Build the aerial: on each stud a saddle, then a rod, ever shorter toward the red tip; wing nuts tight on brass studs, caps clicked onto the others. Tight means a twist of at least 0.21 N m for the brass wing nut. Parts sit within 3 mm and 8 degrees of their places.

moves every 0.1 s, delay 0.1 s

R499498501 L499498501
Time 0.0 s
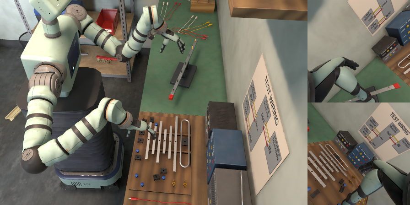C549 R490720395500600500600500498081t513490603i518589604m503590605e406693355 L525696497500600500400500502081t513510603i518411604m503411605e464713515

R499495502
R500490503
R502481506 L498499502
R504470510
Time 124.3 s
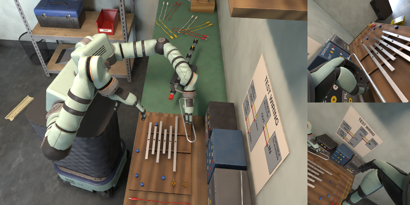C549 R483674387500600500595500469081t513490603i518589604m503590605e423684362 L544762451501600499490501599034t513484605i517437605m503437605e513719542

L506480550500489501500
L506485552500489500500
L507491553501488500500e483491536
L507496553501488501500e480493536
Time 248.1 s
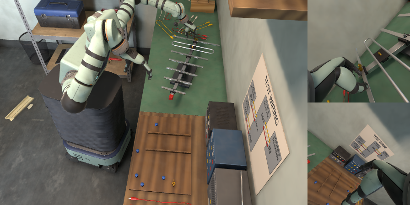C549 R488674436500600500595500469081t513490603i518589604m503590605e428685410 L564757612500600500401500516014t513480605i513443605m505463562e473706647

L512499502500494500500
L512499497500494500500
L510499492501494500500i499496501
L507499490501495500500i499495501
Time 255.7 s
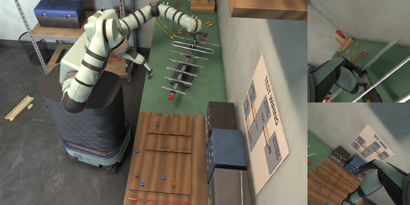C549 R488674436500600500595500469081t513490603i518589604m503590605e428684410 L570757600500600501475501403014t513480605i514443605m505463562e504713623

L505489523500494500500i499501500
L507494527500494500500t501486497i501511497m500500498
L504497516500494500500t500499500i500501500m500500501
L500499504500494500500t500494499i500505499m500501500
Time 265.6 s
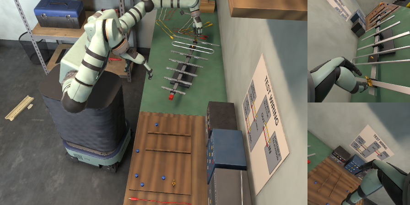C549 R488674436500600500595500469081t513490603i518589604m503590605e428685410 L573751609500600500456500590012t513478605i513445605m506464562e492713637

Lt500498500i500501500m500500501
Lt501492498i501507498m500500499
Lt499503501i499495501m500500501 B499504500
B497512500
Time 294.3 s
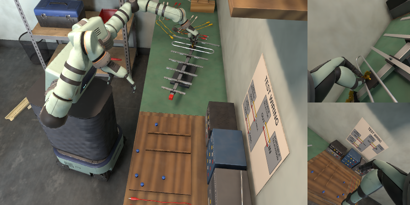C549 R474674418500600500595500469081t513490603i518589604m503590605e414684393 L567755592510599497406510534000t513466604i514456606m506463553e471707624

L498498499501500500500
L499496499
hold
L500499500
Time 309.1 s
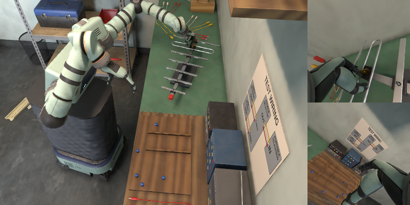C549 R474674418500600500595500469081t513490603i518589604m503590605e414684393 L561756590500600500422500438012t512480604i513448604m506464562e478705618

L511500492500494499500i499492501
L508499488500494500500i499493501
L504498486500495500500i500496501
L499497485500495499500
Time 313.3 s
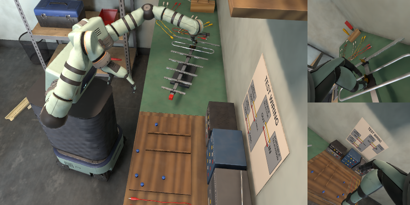C549 R474674418500600500595500469081t513490603i518589604m503590605e414684393 L566753590501600499496499400008t513475604i513446605m505464562e494701595

hold
L498499500
L498499500
hold
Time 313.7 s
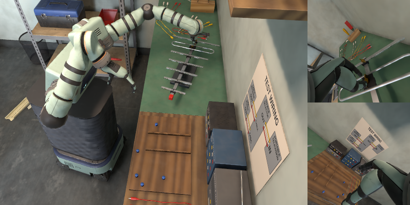C549 R474674418500600500595500469081t513490603i518589604m503590605e414684393 L565753590501600499496499400008t513475605i513446605m505464562e494701595

hold
L498502500501500501500
L498506500
L499508500500501500500
L499507500500505500500
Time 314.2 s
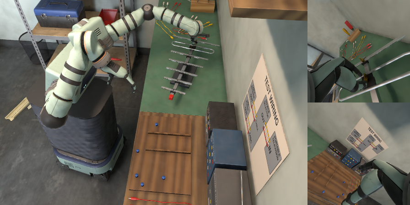C549 R474674418500600500595500469081t513490603i518589604m503590605e414684393 L565755590500600500496500400008t513475605i513446605m505464562e494702595

L498503501500521500500
L498500501500538500500
L498498500500545500500t499500500e479503533
L499498500500547500500
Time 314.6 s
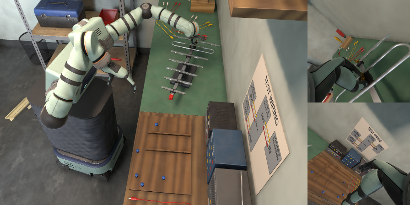C549 R474674418500600500595500469081t513490603i518589604m503590605e414684393 L565757590499600500466500406008t514475605i513446605m506464562e490703603

L499498500499548500500t498500500
L499498500499545500500
L499497500500528499500t498500499
Lt497500499
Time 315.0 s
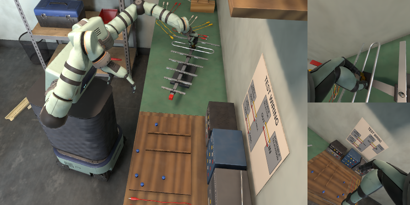C549 R474674418500600500595500469081t513490603i518589604m503590605e414684393 L565757590499600501414500450009t514476605i513445605m506464562e480705616

Lt497500500
Lt498499500i500501500
L498498500499503500500t500494499i501506499m500500499
L498498500499518500500t501488497i502512497m500500497
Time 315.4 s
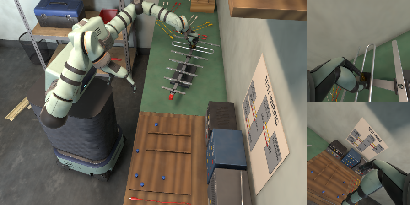C549 R474674418500600500595500469081t513490603i518589604m503590605e414684393 L565757590500600501410500457009t513476604i513446605m506464562e479706618

L499498500500533500500t500492498i501508498
L499498500500540500500t499498499i500503499m500500497
L499498500500538500500t499501500m500500497
L499497500500524499500
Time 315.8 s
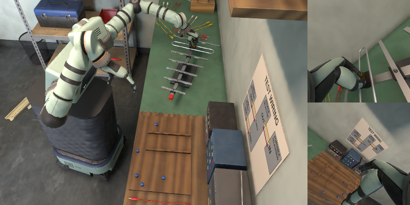C549 R474674419500600500595500469081t513490603i518589604m503590605e414684393 L565757590499600501400499505001t514470603i513449605m506464559e474707622

Lt499501501i500501500
hold
Lt498501500i500499500m500500501
L498498500500503500500t498502500m500500502
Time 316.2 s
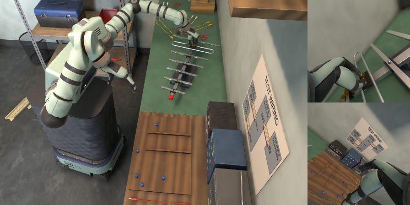C549 R474674418500600500595500469081t513490603i518589604m503590605e414684393 L565757590500600501402500518003t514472604i513449605m506464557e474707622

L498499500500518501500
L499499499500533501500m500500502
L499498499500540500500t499501500i500499500e513504491
L499498499499539500500i500501500
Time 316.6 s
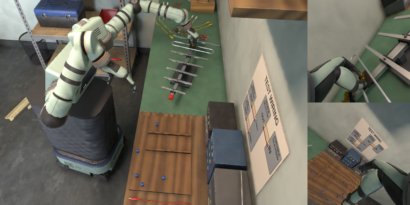C549 R474674418500600500595500469081t513490603i518589604m503590605e414684393 L565757590499600501410499543005t513473604i513447605m506464559e475708622

L499498499499524499500t500501500i500500501m500500501
L499498499500508499500
hold
L498498499500500500500i500501499
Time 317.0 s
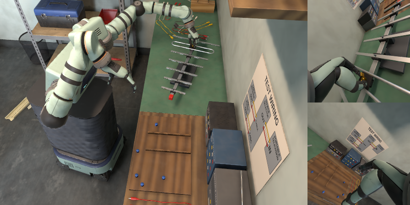C549 R474674418500600500595500469081t513490603i518589604m503590605e414684393 L565757590500600500431500573007t514475604i513446606m506464560e479710619

L498498499500504500500
L499498500500522500500
L499497499500538500500i500501500e532520474
L498498499500529500500t499499500i500502500
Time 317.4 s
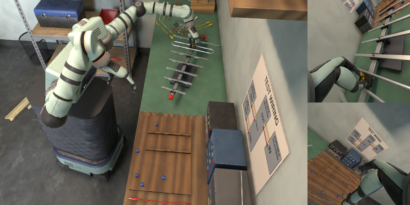C549 R474674418500600500595500469081t513490603i518589604m503590605e414684393 L565757590500600500443500582008t514475604i513446605m506464561e481711617

Lt499497499i500504499m500500499
Lt499498500
Li500502500
Lt499499500i500501500
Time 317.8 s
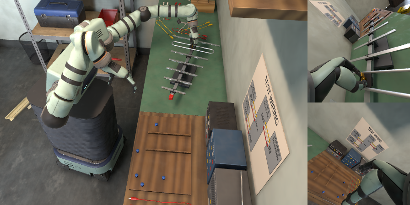C549 R474674418500600500595500469081t513490603i518589604m503590605e414685393 L565757590500600500465500594006t514474604i513447605m506464560e487715613

Lt499500500
Lt499501500i500500499
Lt499505500i500497499m499500501
Lt500509500i500492500m499500502
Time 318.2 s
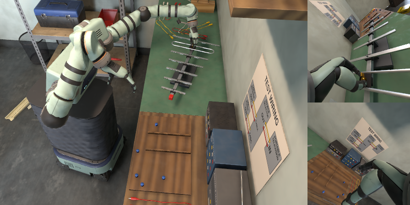C549 R474674418500600500595500469081t513490603i518589604m503590605e414685393 L565757590500600500465500594006t513474604i513446605m506464560e487715613

Lt500509500i500492500
Li500494500m500500502
hold
hold
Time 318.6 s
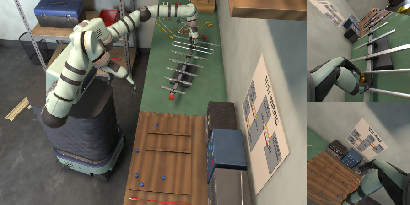C549 R474674418500600500595500469081t513490603i518589604m503590605e414685393 L565757590500600500465500594019t513483604i513438605m505464562e487715613

hold
Le503506497
hold
hold
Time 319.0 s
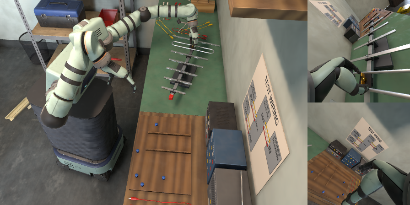C549 R474674418500600500595500469081t513490603i518589604m503590605e414685393 L565757590500600500465500594021t513484604i513437605m505464563e487716613

L499498499
L499496499e505505497
L499494499e504506497
L498490500e505502496
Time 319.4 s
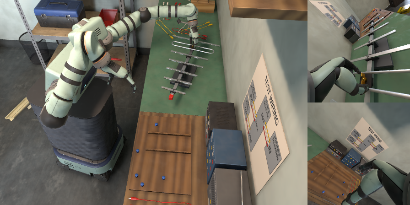C549 R474674418500600500595500469081t513490603i518589604m503590605e414684393 L565756590500600500465500594021t513484604i513437605m505464563e487717613

L498485499e505501495
L498486499t500495500i500504500e505501495
L498490500e506502495
L499493500t500495500i500504500e506501495
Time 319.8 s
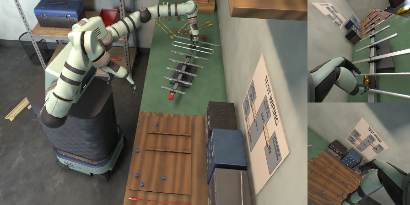C549 R474674418500600500595500469081t513490603i518589604m503590605e414684393 L565752590500600500465500594018t513481604i513439605m505464563e488717612

Lt500496500i500504500e504502496
L498497499t500497500i500504500
Lt500497500i500504500
Lt500497499i500503499m500500499
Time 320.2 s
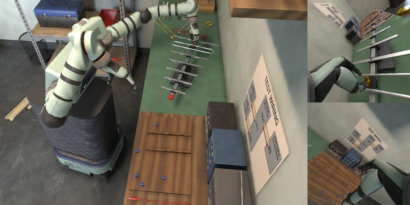C549 R474674418500600500595500469081t513490603i518589604m503590605e414684393 L565750590500600500465500594011t513477604i513444605m505464563e488717612

Lt501486496i502513496m500500498
Lt500499500i500502500m500499500
Lt500491497i501510497m500500499 B500502500
Lt499507502i499494502m500500501 B499509500
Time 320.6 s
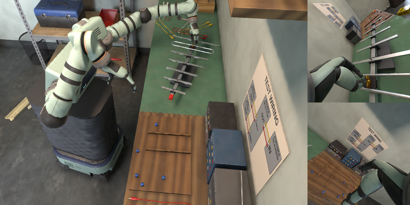C549 R474674418500600500595500469081t513490603i518589604m503590605e414684393 L565750590500600500465500594000t513470603i514451604m505463562e488717612

B498518500
B497526500
Lt500503501 B496535500
B496543500
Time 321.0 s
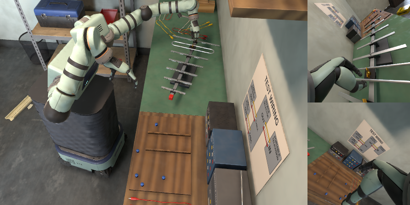C549 R476674429500600501595500469081t513490603i518589604m503590605e416684404 L567750601500600501465499594008t512475604i513446605m505463562e490717623

L499500502 B495550500
B494556501
B494561501
B494564500
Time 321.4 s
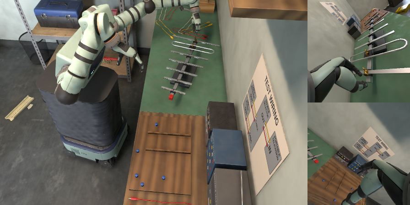C549 R481674449500600500595500469081t513490603i518589604m503590605e420684421 L572750621500600501465499594009t512476605i513446605m505463562e494717640

B493567500
B493568500
B493568500
B493566500
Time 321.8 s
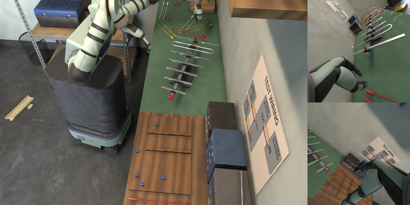C549 R487674479500600500595500469081t513490603i518589604m503590605e426684450 L578751651500600500465500594009t512476605i513446605m505463562e500717669

B493563500
B494559501
B495554501
B495548500
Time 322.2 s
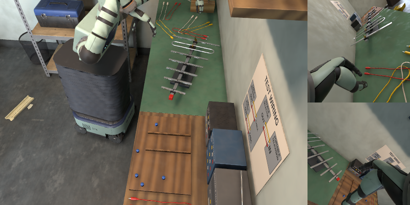C549 R493674507500600500595500469081t513490603i518589604m503590605e432684477 L584751678500600500465500594009t512476605i513446605m505463562e506717696

B496541500
B497533500
B497524500
B498515500
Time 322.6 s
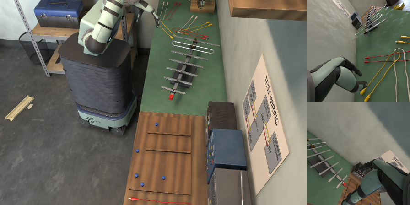C549 R497674523500600500595500469081t513490603i518589604m503590605e436685496 L588751695500600500465500594009t512476605i513446605m505463562e510717715

hold
hold
hold
hold
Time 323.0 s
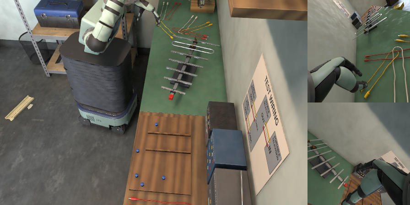C549 R497674525500600500595500469081t513490603i518589604m503590605e437685499 L588750697500600500465500594009t512476605i513446605m505463562e511717719

hold
hold
hold
hold
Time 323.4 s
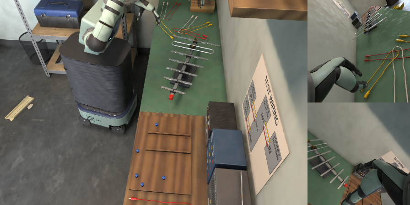C549 R497674525500600500595500469081t513490603i518589604m503590605e437684499 L588751697500600500465500594009t512476605i513446605m505463562e511717718

L497498493
L496498487500499500500
L493498476500498500500e499503503
L491498465500498500500
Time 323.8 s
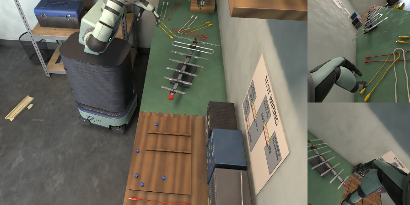C549 R497674525500600500595500469081t513490603i518589604m503590605e437684499 L587750693500600500464499593009t512476605i513446605m505463562e510717719

L490498456500497500500
L489498450499497500500
L488498448499497499500
L488498448499497499500
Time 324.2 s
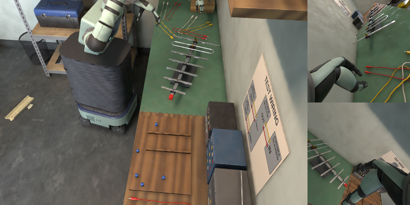C549 R497674525500600500595500469081t513490603i518589604m503590605e437684499 L583751673500600501460499592009t513476605i513446605m505463562e509717721

L488498448499497500500
L488498448499497500500
L488498448500496500500
L488499449500496500500e515497479
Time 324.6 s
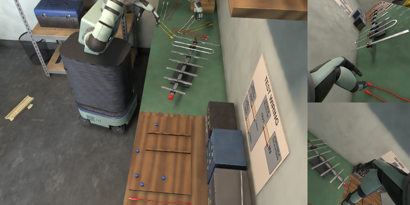C549 R497674525500600500595500469081t513490603i518589604m503590605e437684499 L578751650500600501455499589009t513476605i513446605m505463562e512717717

L488498449499497500500
L488498449499497500500
L488498448499497500500
L489498449500497499500
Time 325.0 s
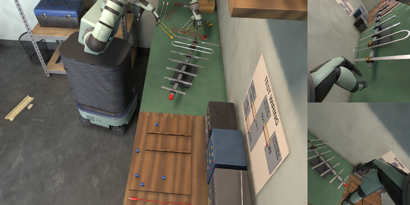C549 R497674525500600500595500469081t513490603i518589604m503590605e437684499 L573751627499600501450499587009t513476605i513446605m505463562e518716707

L489498449500497499500
L488499449499497500500
L488498452499497500500
L489498456500497499500
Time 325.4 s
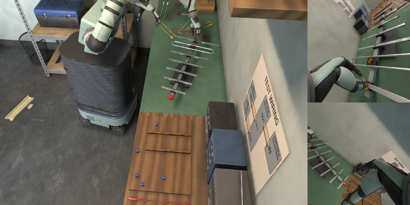C549 R497674525500600500595500469081t513490603i518589604m503590605e437684499 L569751604499600501446499584009t513476605i513446605m505463562e524716692

L492499465500497499500
L494500476
L496502487
L498504496
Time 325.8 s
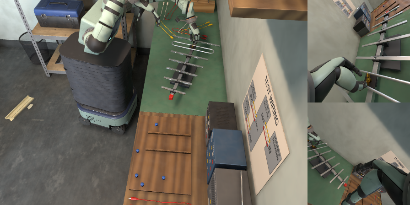C549 R497674524500600500595500469081t513490603i518589604m503590605e437684499 L565751590500600501444499583009t513476605i513446605m505463562e527715679

hold
L499500502
hold
hold
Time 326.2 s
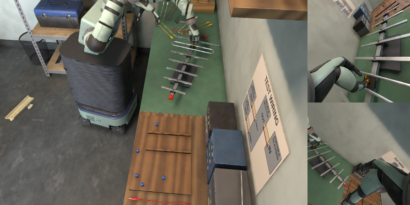C549 R497674525500600500595500469081t513490603i518589604m503590605e437684499 L565752590500600501444499583009t513476605i513446605m505463562e527716678

hold
hold
hold
L500498501
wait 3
